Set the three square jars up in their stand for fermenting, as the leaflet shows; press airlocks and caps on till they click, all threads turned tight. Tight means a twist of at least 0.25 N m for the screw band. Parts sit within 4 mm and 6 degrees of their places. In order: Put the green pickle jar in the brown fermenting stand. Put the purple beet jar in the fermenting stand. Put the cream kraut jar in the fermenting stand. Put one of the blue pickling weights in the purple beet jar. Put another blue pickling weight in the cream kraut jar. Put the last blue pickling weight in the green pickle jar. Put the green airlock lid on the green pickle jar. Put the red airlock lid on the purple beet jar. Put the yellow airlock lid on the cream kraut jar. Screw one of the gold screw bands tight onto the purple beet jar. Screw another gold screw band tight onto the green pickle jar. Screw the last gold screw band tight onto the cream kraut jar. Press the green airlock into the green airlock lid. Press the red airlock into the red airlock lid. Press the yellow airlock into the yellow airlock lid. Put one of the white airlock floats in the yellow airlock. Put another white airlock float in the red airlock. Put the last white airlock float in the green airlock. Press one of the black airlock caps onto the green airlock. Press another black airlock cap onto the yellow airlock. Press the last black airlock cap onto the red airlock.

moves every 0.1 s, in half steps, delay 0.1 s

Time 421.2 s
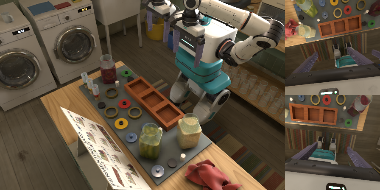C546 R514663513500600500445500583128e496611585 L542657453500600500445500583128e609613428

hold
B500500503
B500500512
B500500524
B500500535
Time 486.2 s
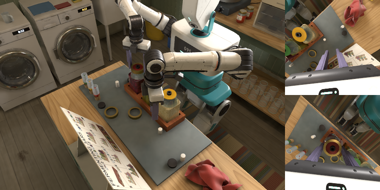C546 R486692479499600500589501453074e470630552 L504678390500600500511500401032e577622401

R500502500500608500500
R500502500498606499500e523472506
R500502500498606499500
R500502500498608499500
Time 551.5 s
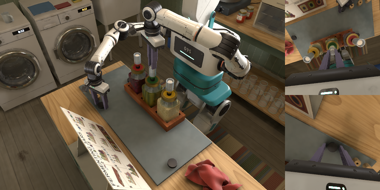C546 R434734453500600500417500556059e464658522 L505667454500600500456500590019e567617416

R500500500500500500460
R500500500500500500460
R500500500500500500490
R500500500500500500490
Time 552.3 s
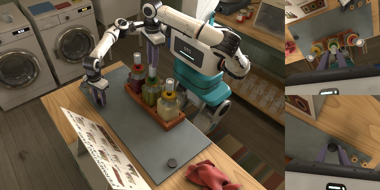C546 R434724454500600500417500556042e464655522 L505662451500600500456500590029e568615417

R543376499 L523522391e542520437
R565382498 L525542386e548526432
R583394501 L524550389e545534436
R599408502 L524552389e543538441
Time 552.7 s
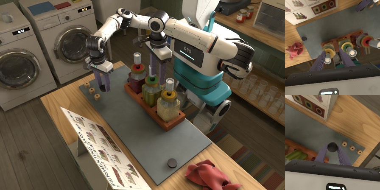C546 R445697453499600500417499556042e468642524 L510667428500600501456499590066e577619405

R608418501e527444512 L524554389e543540447
R611420500e532446505 L524552389e541540453
R613420499e536450500 L524552389e539540459
R613422499e540454495 L524554389e535540464
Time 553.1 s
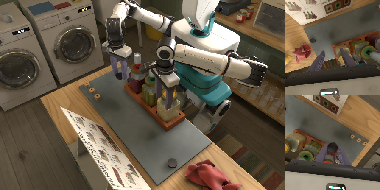C546 R469679454499600500417499556042e474630527 L515679403500600501456499590067e586628393

R613424499e544456491 L524554389e531538469
R615424500e548456486 L523556391
R606442501e545464487 L522568399
R589472501e533476491 L517582413
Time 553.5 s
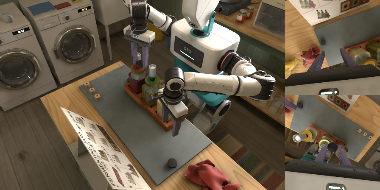C546 R494662454499600500417499556042e484619525 L520691379500600501456499590067e593637385

R559494500 L513598430
R526500499 L509610452
L506610472
L502598490
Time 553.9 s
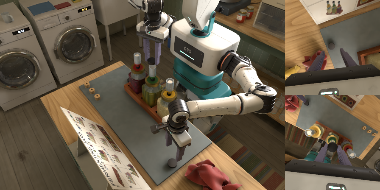C546 R504660454499600500417499556042e489616523 L523714366500600501456500590067e596648380

L501570498
L500530500
hold
hold
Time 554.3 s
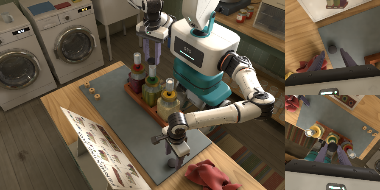C546 R504660454500600500417500556042e489616523 L523726365500600500456500590067e597654378

hold
R501520503
R503540503
R501540503
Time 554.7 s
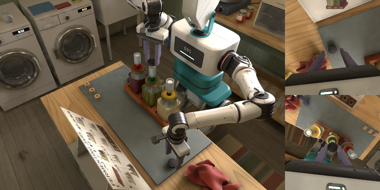C546 R504664454500600500417500556042e487617524 L523726365500600500456500590067e597654378

R502530501
R500526500
R500522500 L500504500e499494502
R500514500 L498516499
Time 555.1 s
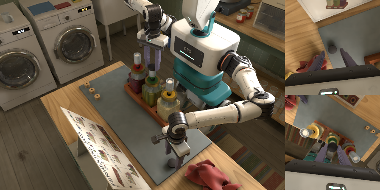C546 R505669454500600500417500556042e485618525 L523726365500600500456500590067e597654378

R500512500 L498530499
R500504500 L498536499
R500496500 L500532500
R500494500 L500518500
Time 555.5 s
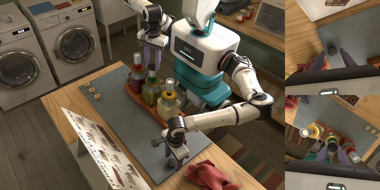C546 R505669454500600500417500556042e485619525 L523733365500600500456500590067e596656378

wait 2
R500494500500500500514 L500500500500500500460
L500500500500500500460
L500500500500500500460
L500500500500500500460
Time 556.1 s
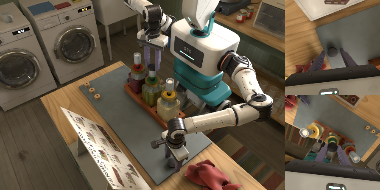C546 R505669454500600500417500556042e485619525 L523734365500600500456500590061e596656378

L500500500500500500460
L500500500500500500490
R499496502 L500494500500500500490
R497464503500502500500e516486504 L500460500500500500490
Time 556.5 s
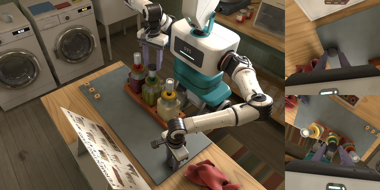C546 R505668454500600500417500556056e485618525 L523734365500600500456500590042e596656378

R494432511500510500512e525476507 L501420503
R477436539500530500500e511476534 L502390513
R456460569500554500500e492482567 L499378525
R438486594500574500500e479492597 L498380546
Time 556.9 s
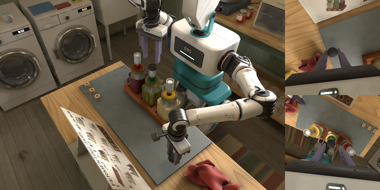C546 R502658458500600500423500564067e488614528 L523718366500600500456500590042e597650379

R431504607500584500500e476500611 L497388565
R430512609500588500500e482506613 L500398581
R430512609501588498500e490512609 L500410594
R430516609503588499500e494518602 L500418600
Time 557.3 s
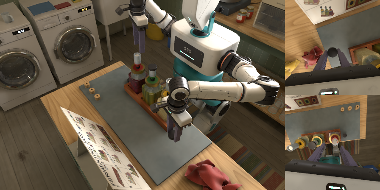C546 R488657480500600499475501597068e484614552 L523693379500600500456500590042e597639383

R435526602502582501500e497526595 L498418604
R451556576502562501500e491534576 L498420604
R470588547502538501500e484540556 L498420604
R485614518502516501500e478540537 L498422604
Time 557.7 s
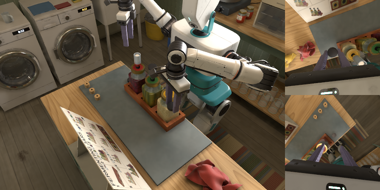C546 R474664501500600499533501594068e482620573 L523675402500600499456501590042e594629390

R494626504502504501500e475540521 L499430602
R500630500e464554512 L499456589
R500630500 L498484570
R501630498 L499498538
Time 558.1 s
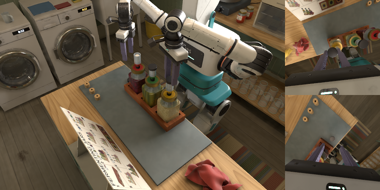C546 R473691504500600500540500591068e476630578 L523660424500600499456501590042e589619399

R501626498
R501612498
R500592500e476546495
R499554502
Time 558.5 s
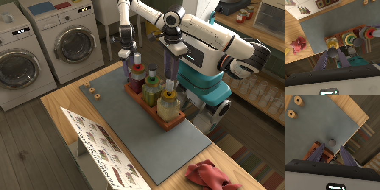C546 R473719503500600501540499592068e470640577 L523660429500600500456500590042e588618401

hold
L500500500
hold
R500500500 L500504500
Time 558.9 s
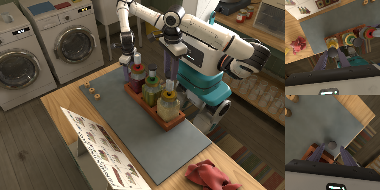C546 R473726504500600500540500592068e468645577 L523660429500600500456500590042e587618401

L502520501
L504536501e510506491
L502538501
L501530503
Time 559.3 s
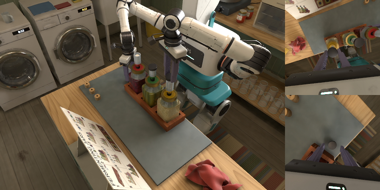C546 R473726504500600500540500592068e468645577 L523664429500600500456500590042e588619400

L500526500
R500502500 L500522500
R503516499 L500514500
R503532499 L500512500500500500500
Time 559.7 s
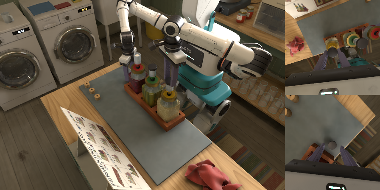C546 R473726504500600500540500592068e468645577 L523669429500600500456500590042e589621398

R501536498 L500504500
R500530500 L500496500
R500518500 L500494500
hold
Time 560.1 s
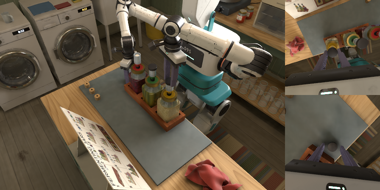C546 R473733504500600500540500592068e466647576 L523669429500600500456500590042e589621398

hold
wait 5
R499500502500500500460 L500494500500500500513
R499500502500500500460
R500500500500500500460
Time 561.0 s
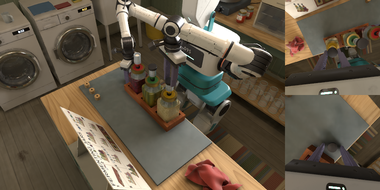C546 R473734504500600500540500592068e466647576 L523669429500600500456500590042e589621398

hold
hold
R500500500500500500460
R500500500500500500490
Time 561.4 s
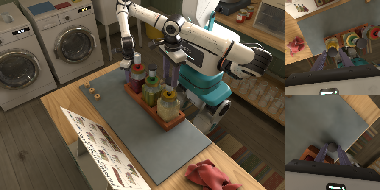C546 R473734504500600500540500592042e466647576 L523668429500600500456500590055e589621398

R500500500500500500490
R500480500500500500490 L503484499
R500442500 L507452494
R500404500 L520436473500500500535e518484509
